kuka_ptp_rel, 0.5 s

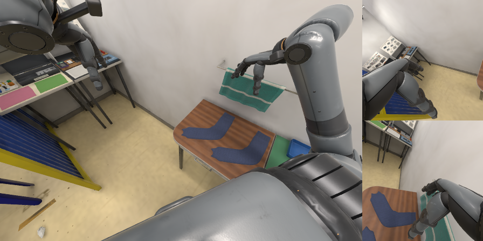R joints -5 58 41 139 71 -103 24, 409 -408 1186, 0 0 -100, 100 0 0, 96, tips 17 -13 122, 29 106 123, 6 107 125, -18 107 121. L joints 87 66 -50 128 78 -98 79, 500 74 1278, 0 0 -100, -100 0 0, 96, tips 17 13 122, 29 -106 123, 6 -107 125, -18 -107 121. Torso joints 716. Base. Head -21 52. Camera 121 -28 1464, 58 -23 -79, -36 -93 0

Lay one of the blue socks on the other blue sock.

R: PTP_REL {A1 -0.08, A2 -0.08, A3 0.07, A4 0.03, A5 -0.02, A6 -0.01, A7 -0.09}
L: PTP_REL {A1 -0.05, A2 0.05, A3 0.02, A4 -0.01, A5 0.00, A6 0.04, A7 -0.05}
SET_base({forward 0.1, left 0.0, turn_left -17.94})
